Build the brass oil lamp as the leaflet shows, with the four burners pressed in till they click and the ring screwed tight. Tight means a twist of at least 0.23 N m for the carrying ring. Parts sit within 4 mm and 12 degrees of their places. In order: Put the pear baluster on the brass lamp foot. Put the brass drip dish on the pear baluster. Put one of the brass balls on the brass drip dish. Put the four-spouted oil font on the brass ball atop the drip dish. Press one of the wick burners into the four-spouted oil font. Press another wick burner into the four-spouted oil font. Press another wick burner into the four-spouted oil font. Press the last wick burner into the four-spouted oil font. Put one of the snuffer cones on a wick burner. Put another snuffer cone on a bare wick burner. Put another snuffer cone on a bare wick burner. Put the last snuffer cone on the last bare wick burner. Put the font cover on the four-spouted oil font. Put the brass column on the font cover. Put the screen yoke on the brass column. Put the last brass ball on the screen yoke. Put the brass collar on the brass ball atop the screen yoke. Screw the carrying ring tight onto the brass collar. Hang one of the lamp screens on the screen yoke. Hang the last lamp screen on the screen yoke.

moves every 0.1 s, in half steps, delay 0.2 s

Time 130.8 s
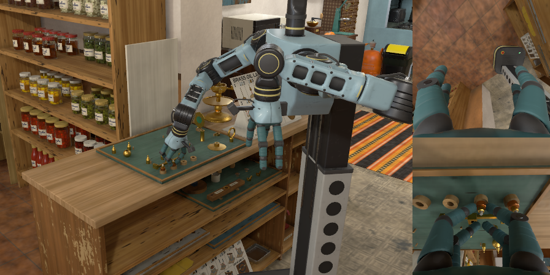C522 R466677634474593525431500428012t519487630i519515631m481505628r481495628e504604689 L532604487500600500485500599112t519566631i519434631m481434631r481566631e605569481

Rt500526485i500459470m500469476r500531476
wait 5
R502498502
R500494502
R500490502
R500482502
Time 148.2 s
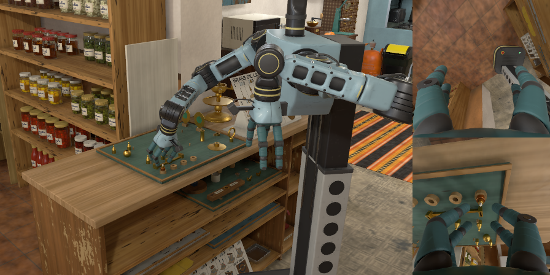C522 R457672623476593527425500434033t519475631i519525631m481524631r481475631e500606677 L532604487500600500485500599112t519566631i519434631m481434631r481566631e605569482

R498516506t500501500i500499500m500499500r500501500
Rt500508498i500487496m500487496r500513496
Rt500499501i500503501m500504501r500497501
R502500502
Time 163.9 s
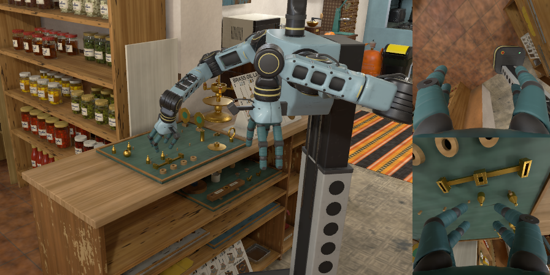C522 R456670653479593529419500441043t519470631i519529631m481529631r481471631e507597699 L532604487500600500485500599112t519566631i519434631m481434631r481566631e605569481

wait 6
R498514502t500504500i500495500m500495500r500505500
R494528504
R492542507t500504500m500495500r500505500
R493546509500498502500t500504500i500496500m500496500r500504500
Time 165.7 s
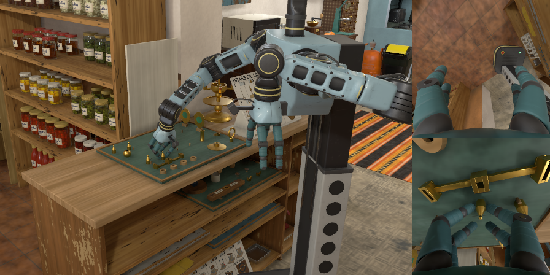C522 R454679655479593529420500440020t519481630i519517629m481517630r481483629e508601697 L532604487500600500485500599112t519566631i519434631m481434631r481566631e605569481

Rt500501500i500499500m500498500r500501500
Rt500505498i500493498m500491498r500507498
Rt500505500i500496500m500495500r500505500
Rt500504501i500497501r500503501
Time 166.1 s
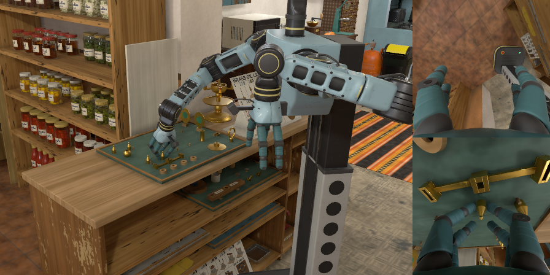C522 R454679655478593529420500440018t519483631i519517630m481517631r481483630e508601697 L532604487500600500485500599112t519566631i519434631m481434631r481566631e605569481

Rt500497501i500503501m500497501r500502501
Rt500501499i500498499m500499499r500501499
Rt500506497i500491496m500493497r500507497
Rt500512496i500484494m500487494r500514494
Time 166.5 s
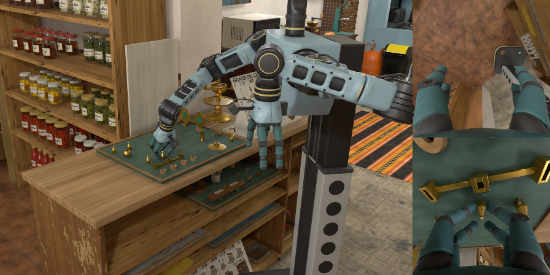C522 R454679655478593529420500440016t519484631i519516631m481513631r481487631e508601697 L532604487500600500485500599112t519566631i519434631m481434631r481566631e605569481

Rt500511496i500484494m500487494r500514494
Rm500491496r500509496
Ri500484494
hold
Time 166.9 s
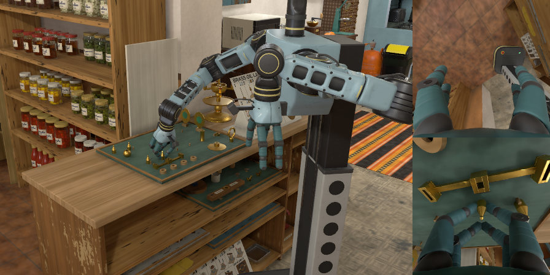C522 R454679655478593529420500440011t519487630i519514630m481506628r481494628e508601697 L532604487500600500485500599112t519566631i519434631m481434631r481566631e605569481

hold
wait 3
R500494502
R500490502
R502482502
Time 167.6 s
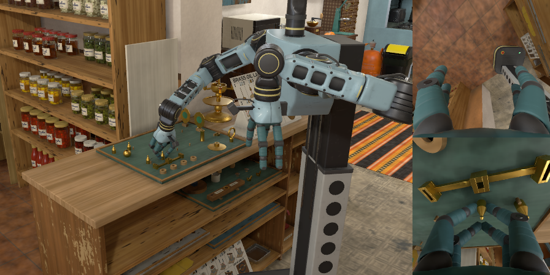C522 R454679655478593529420500440010t519487630i519514631m481506628r481494628e508601697 L532604487500600500485500599112t519566631i519434631m481434631r481566631e605569481

R502474500
R502466500
R500458502
R502456502
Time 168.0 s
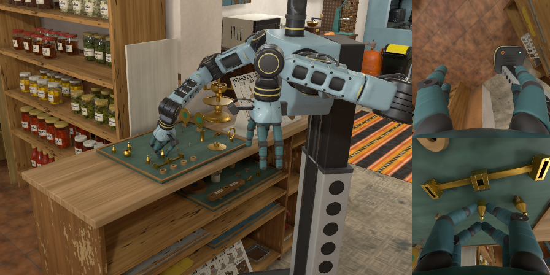C522 R454676655478593529420500440010t519487630i519514631m481506628r481494628e508599698 L532604487500600500485500599112t519566631i519434631m481434631r481566631e605569481

R502460502
R502468502e494482504
R500478502
hold
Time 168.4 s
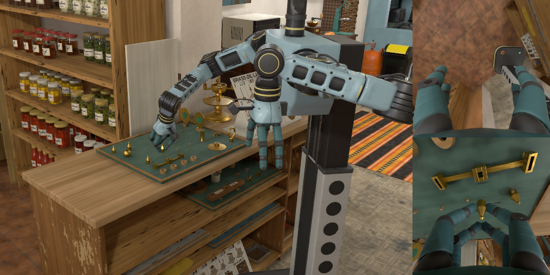C522 R454670655478593529420500440010t519487630i519514631m481506628r481494628e508597700 L532604487500600500485500599112t519566631i519434631m481434631r481566631e605569481

R502494500
hold
hold
hold
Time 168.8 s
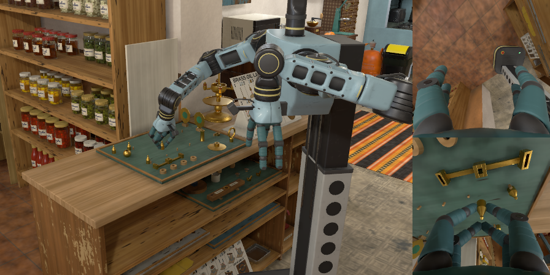C522 R454668655478593529420500440010t519487630i519514631m481506628r481494628e507596700 L532604487500600500485500599112t519566631i519434631m481434631r481566631e605569481

R507482516
R514464533
R527448566500502500500
R539444595500504500500
R545442617
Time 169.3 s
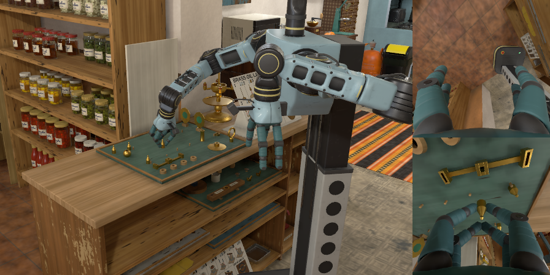C522 R455664657478593529420500440010t519487630i519514631m481506628r481494628e510593704 L532604487500600500485500599112t519566631i519434631m481434631r481566631e605569482

R545440627500504500500
R544438629500504500500
R542434629500506498500
R539432627
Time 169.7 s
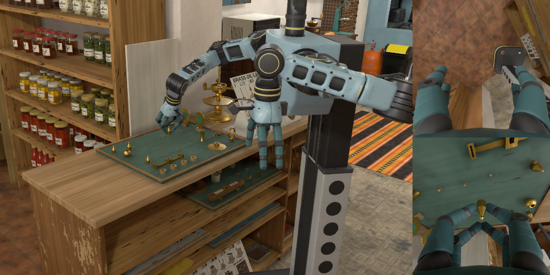C522 R461656673478593529419499442010t519487630i519514631m481506628r481494628e519586715 L532604487500600500485500599112t519566631i519434631m481434631r481566631e605569482

R537428628500506498500
R535426628
R533422626502506500500
R533422624
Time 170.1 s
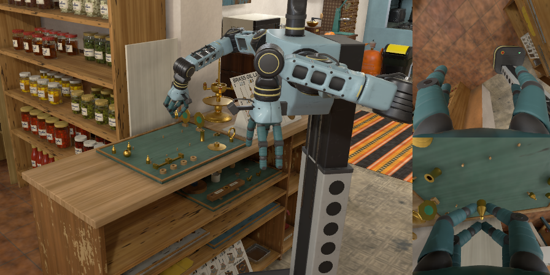C522 R468644696480594529417499444010t519487630i519514631m481506628r481494628e539571726 L532604487500600500485500599112t519566631i519434631m481434631r481566631e605569481

R531420622502506500500
R531418622500506500500e586464502
R529418620500506500500e574468497
R531418622500506500500e568478495
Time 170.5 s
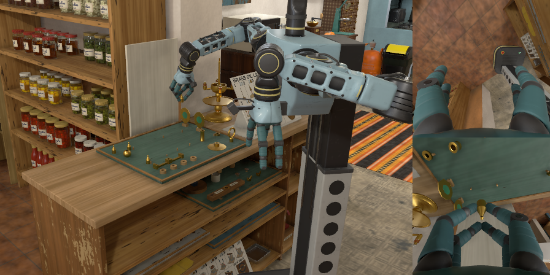C522 R473632715480593530416500446010t519487630i519514631m481506628r481494628e554562727 L532604487500600500485500599112t519566631i519434631m481434631r481566631e605569481

R531420622500506500500
R531420622500506500500
R533424622500506500500
R537428624502506500500
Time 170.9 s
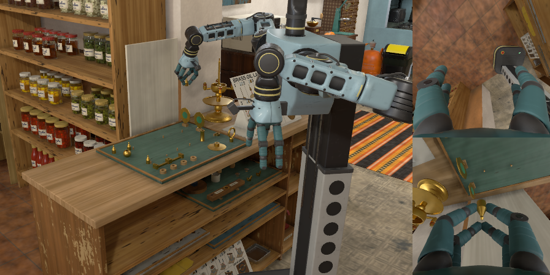C522 R477619735481594530414499449010t519487630i519514631m481506628r481494628e564559726 L532603487500600500485500599112t519566631i519434631m481434631r481566631e605569481

R539432625502506500500
R544438629502508500500
R546448631502508500500
R552462633502508500500
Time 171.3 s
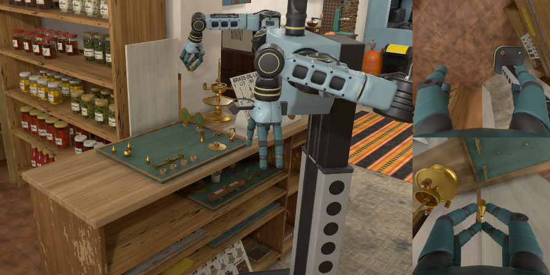C522 R482609752482594530413499451010t519487630i519514631m481506628r481494628e568557725 L532604487500600500485500599112t519566631i519434631m481434631r481566631e605569481

R558476632502508500500
R564496630502508500500
R569514625502508500500
R573536619502508500500
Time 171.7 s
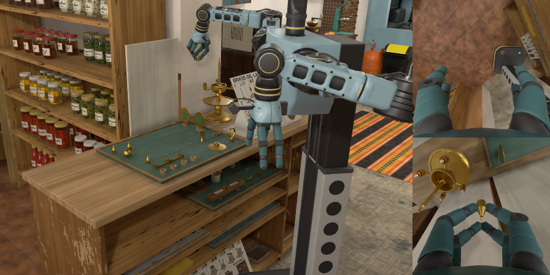C522 R490602774483594531411499454010t519487630i519514631m481506628r481494628e568557725 L532603487500600500485500599112t519566631i519434631m481434631r481566631e605569481

R574556611502508500500
R574574601502508500500
R571588591502508500500
R564594574
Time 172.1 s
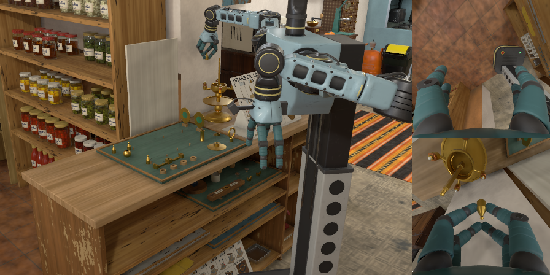C522 R501606793484594531409499458010t519487630i519514631m481506628r481494628e567559726 L532603487500600500485500599112t519566631i519434631m481434631r481566631e605569481

R554594558504506500500
R539578537502506500500
R524560522
R511536509
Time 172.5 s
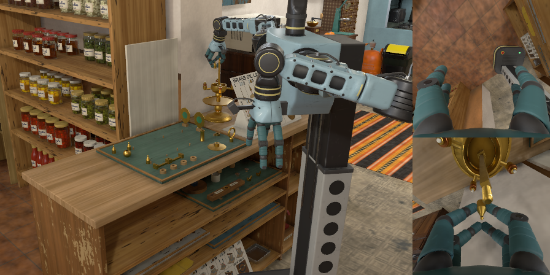C522 R512620806485594531408498461010t519487630i519514631m481506628r481494628e564563727 L532603488500600500485500599112t519566631i519434631m481434631r481566631e605569481

hold
hold
hold
Rt500509497i500483493
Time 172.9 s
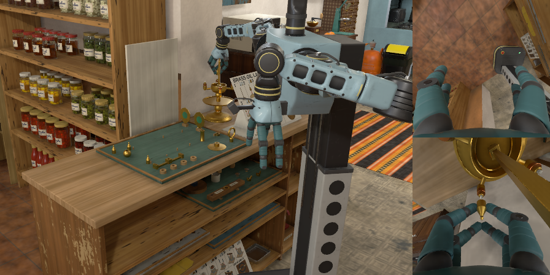C522 R515628810486594532407498463010t519487630i519514631m481506628r481494628e562566727 L532603488500600500485500599112t519566631i519434631m481434631r481566631e605569481

hold
hold
R500498496
R500498494
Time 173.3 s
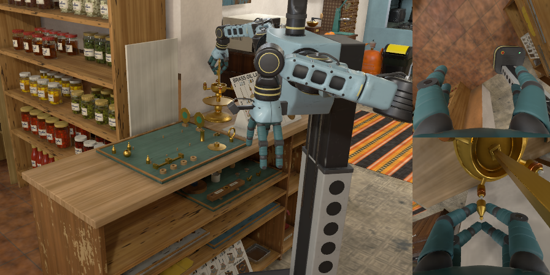C522 R515629810486594532407499463010t519487631i519513630m481506628r481494628e562566727 L532603488500600500485500599112t519566631i519434631m481434631r481566631e605569481

hold
hold
hold
hold
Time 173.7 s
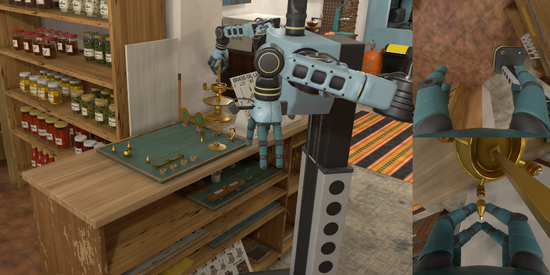C522 R515629809486594532407499463010t519486631i519513630m481506628r481494628e562565727 L532603488500600500485500599112t519566631i519434631m481434631r481566631e605569481

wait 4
R500502498502500498500
R500506498504500498500
R500510498
R500512500
R502512500
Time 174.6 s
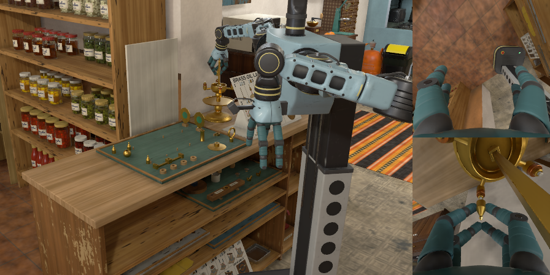C522 R515629809487593533407500463010t519486631i519513630m481506628r481494628e562565727 L532603488500600500485500599112t519566631i519434631m481434631r481566631e605569481

R500512500
R500514498
R500518498
R502518498
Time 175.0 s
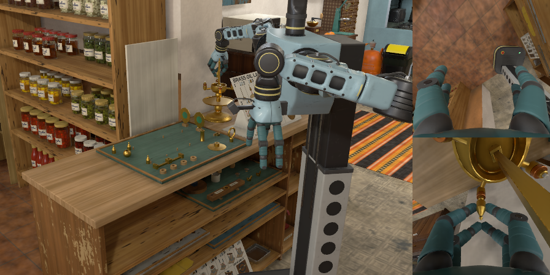C522 R515632809487593534407500463010t519486631i519513630m481506628r481494628e562566727 L532603488500600500485500599112t519566631i519434631m481434631r481566631e605569481

R502516498
hold
hold
hold
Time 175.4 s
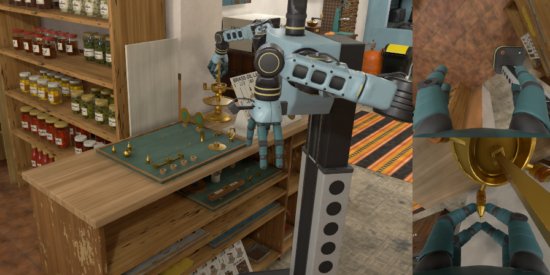C522 R515635809487593534407500463010t519486631i519513630m481506628r481494628e561567727 L532603488500600500485500599112t519566631i519434631m481434631r481566631e605569481

hold
Rt500505498i500492497m500496498r500504498
Rt500499500i500499500m500499500r500499500
R500496498t500498500i500502500m500502500r500498500
Rt500496500i500504500m500504500r500496500
R500494498t500490500i500511500m500512501r500488501
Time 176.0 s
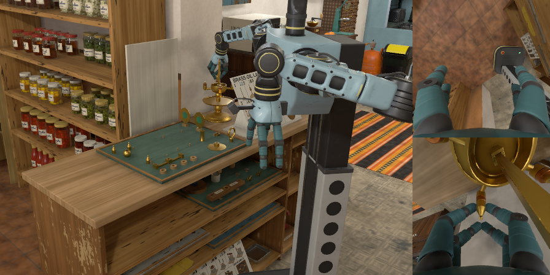C522 R515635809487593534407500463012t519486631i519514631m481507628r481494628e561567727 L532603488500600500485500599112t519566631i519434631m481434631r481566631e605569481

R502490498t500486500i500515500m500518502r500481502
R502472500t500490500i500511500m500517502r500483502
R500452498m500512502r500488502
R495432492500494498500
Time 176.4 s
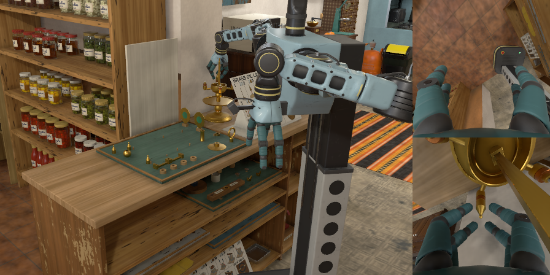C522 R515634809487593534407500463036t519473631i519526631m481520629r481480630e562566727 L532603488500600500485500599112t519566631i519434631m481434631r481566631e605569481

R489420483498486498500i500501500
R471412462496476496500m500502500
R450408442494468496500r500499500e512482497
R432412421494466496500m500501500e512486497
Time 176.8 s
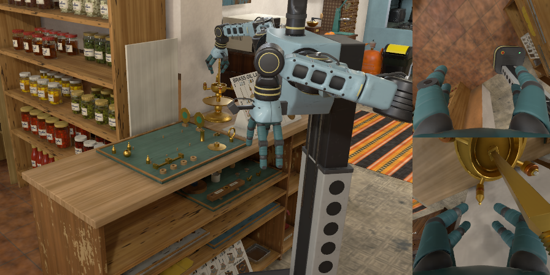C522 R514624808487594532409501459042t519471631i519529631m481528631r481471631e564563727 L532603488500600500485500599112t519566631i519434631m481434631r481566631e605569481

R423420407494466498500
R416434398496468498500
R412446394496468498500
R410458390498470498500
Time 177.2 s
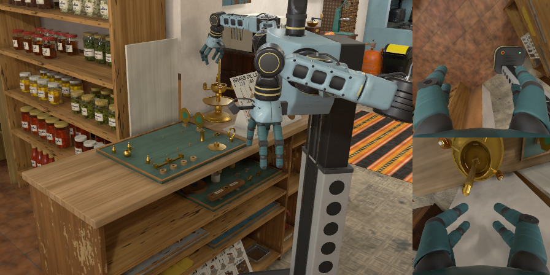C522 R503610796483595527417501444042t519471631i519529631m481529631r481471631e566561726 L532603488500600500485500599112t519566631i519434631m481434631r481566631e605569481

R409468386498470500500
R407480384498470500500
R407490382498472502500
R409502382498472500500
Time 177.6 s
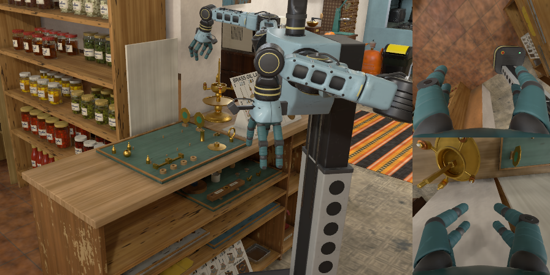C522 R490604781480595524426502432042t519471631i519529631m481529631r481471631e565560726 L532603487500600500485500599112t519566631i519434631m481434631r481566631e605569481

R409512382500472502500
R413522382500474502500
R413530382500474504500
R417540384500476504500
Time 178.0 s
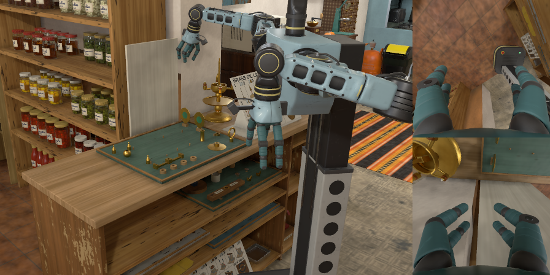C522 R473604760476595520439502421042t519471631i519529631m481529631r481471631e558561727 L532603487500600500485500599112t519566631i519434631m481434631r481566631e605569481

R421546385500476504500
R424554387500478504500
R426558387500478504500
R428564389500478504500
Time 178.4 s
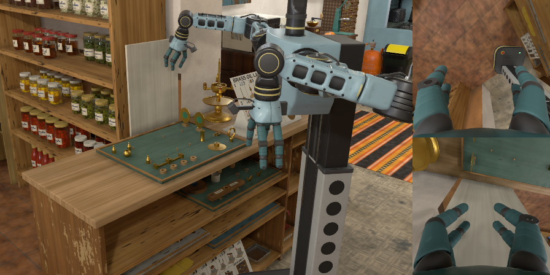C522 R459610742473595517450501413042t519471631i519529631m481529631r481471631e550564727 L532603487500600500485500599112t519566631i519434631m481434631r481566631e605569481

R432568391500480506500
R434572393500482506500
R436576392500482506500
R438578394500484506500
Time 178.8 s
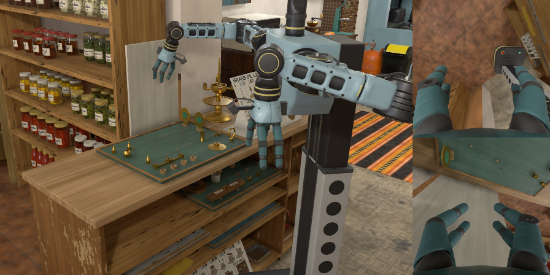C522 R447621724469594515460501408042t519471631i519529631m481529631r481471631e539569726 L532604487500600500485500599112t519566631i519434631m481434631r481566631e605569481

R440582396501484508500
R442584396501486508500
R444588398503486508500
R447590400503488510500e433546457
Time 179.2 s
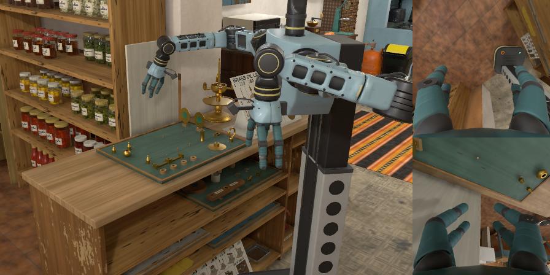C522 R437633707465593512469501405042t519471631i519529631m481529631r481471631e528576721 L532604487500600500485500599112t519566631i519434631m481434631r481566631e605569481

R447592402503488510500
R447594402503492512500
R449596405503496512500
R454594415503498512500
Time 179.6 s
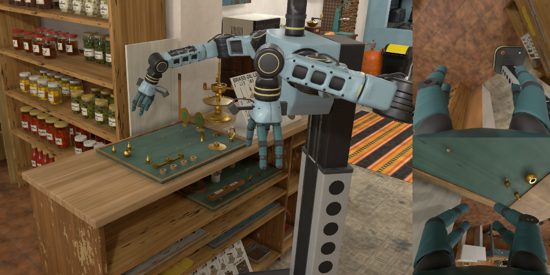C522 R427648691461591511475501403042t519471631i519529631m481529631r481471631e517584714 L532604487500600500485500599112t519566631i519434631m481434631r481566631e605569481

R461590429501498512500
R470574452503500512500
R480556473501500512500
R489534491
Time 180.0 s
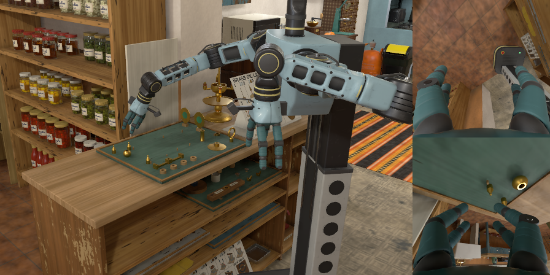C522 R419663677455589511477501403042t519471631i519529631m481529631r481471631e509593704 L532604487500600500485500599112t519566631i519434631m481434631r481566631e605569482

hold
hold
R502502502
R502500502
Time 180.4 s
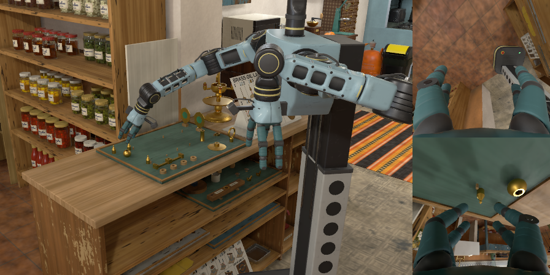C522 R417669675452587512477500403042t519471631i519529631m481529631r481471631e508595701 L532604487500600500485500599112t519566631i519434631m481434631r481566631e605569482

hold
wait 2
R502498504
R502498506
hold
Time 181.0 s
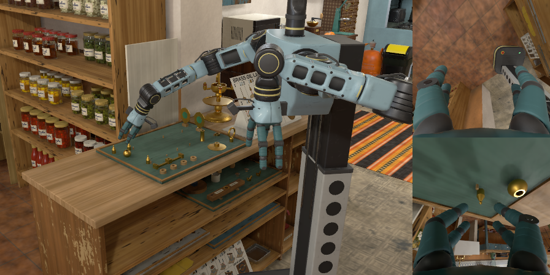C522 R417669675452587512477500403042t519471631i519529631m481529631r481471631e508595702 L532604487500600500485500599112t519566631i519434631m481434631r481566631e605569481

hold
hold
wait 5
R500512498t500505500i500495500m500496500r500505500
R498526498m500495500
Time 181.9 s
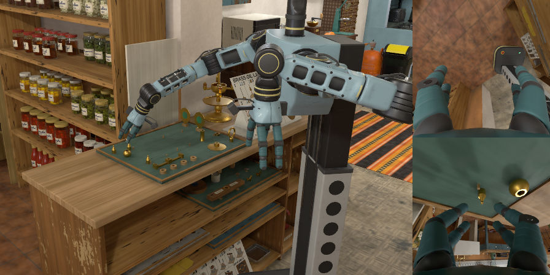C522 R417669676452587512477500403042t519471631i519529631m481529631r481471631e508595702 L532604487500600500485500599112t519566631i519434631m481434631r481566631e605569481

R496540498t500505500i500495500r500505500
R494546500500500502500t500504500i500496500m500495500r500504500
R494540500t500507498i500489497m500489497r500512497
R496530502t500501500i500498500m500498500r500502500
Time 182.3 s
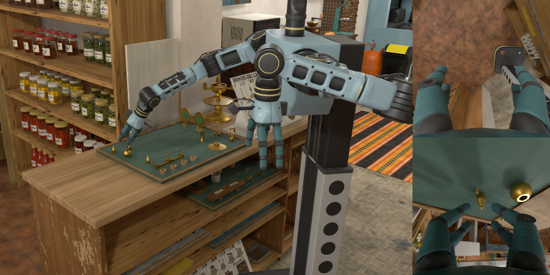C522 R416673675452587512477500403032t519476631i519524631m481525631r481475631e508597700 L532604487500600500485500599112t519566631i519434631m481434631r481566631e605569481

R498516502
hold
hold
hold
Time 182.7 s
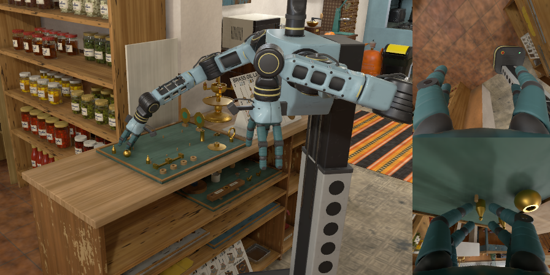C522 R415678676451586512477500403026t519478631i519521631m481521631r481479631e507599697 L532604487500600500485500599112t519566631i519434631m481434631r481566631e605569481

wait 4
R502498498
hold
hold
hold
R500500502
Rt500506500i500495500m500495500r500506500
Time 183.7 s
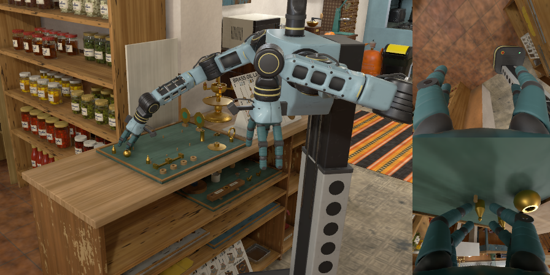C522 R415678675451586512477500403027t519478631i519521631m481522631r481478631e507599697 L532604487500600500485500599112t519566631i519434631m481434631r481566631e605569481

Rt500503500i500498500m500498500r500502500
Rt500505499i500493498m500493498r500508498
Rt500505500i500496500m500496500r500505500
hold
Rt500504501i500497501m500498501r500503501
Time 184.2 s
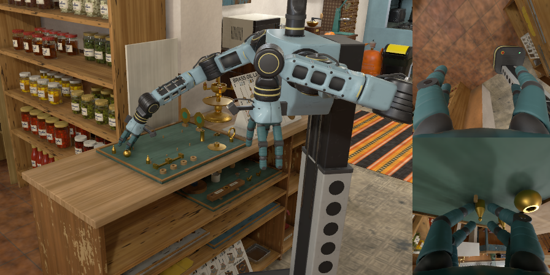C522 R415678675451586512477500403016t519484631i519516630m481517630r481485630e506600697 L532604487500600500485500599112t519566631i519434631m481434631r481566631e605569482

Rt500498500i500502500m500497500r500503500
Rm500496500r500503500
Rt500504499i500496499m500497499r500503499
Rt500510497i500488496m500492497r500509496
Rt500513496i500483494m500488495r500514494
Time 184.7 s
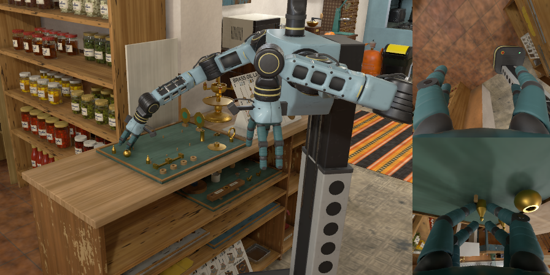C522 R415678675451586512477500403017t519484631i519517631m481514631r481488631e506600697 L532604487500600500485500599112t519566631i519434631m481434631r481566631e605569481

Rt500511496i500483493m500488495r500512494
Ri500483493r500509496
hold
hold
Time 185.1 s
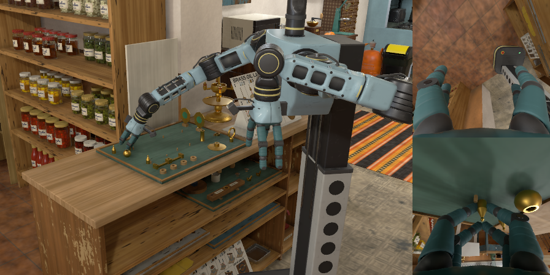C522 R415679675451586512477500403011t519488631i519515631m481507628r481495628e506600697 L532604487500600500485500599112t519566631i519434631m481434631r481566631e605569481

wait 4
R502496500
R502492500
R502484500
R502478500
R502468502
R502462502
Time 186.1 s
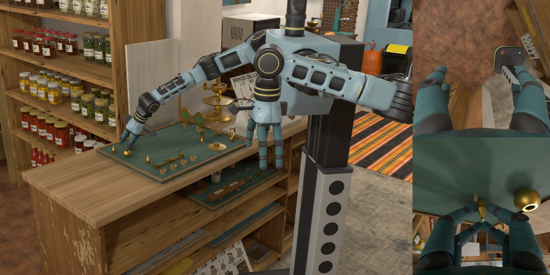C522 R415677675451586512477500403011t519488631i519515631m481507628r481495628e507599698 L532604487500600500485500599112t519566631i519434631m481434631r481566631e605569481

R502456502
R502458500
R502464502
R502472500
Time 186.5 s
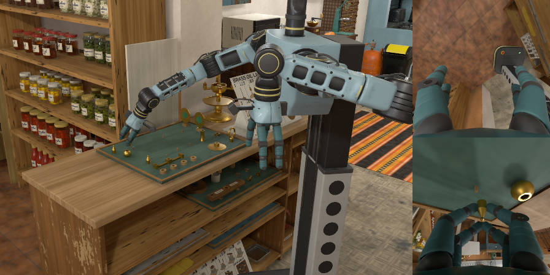C522 R415671675451586512477500403011t519488631i519515631m481507628r481495628e507596700 L532604487500600500485500599112t519566631i519434631m481434631r481566631e605569481

R502482500
hold
R502496502
hold
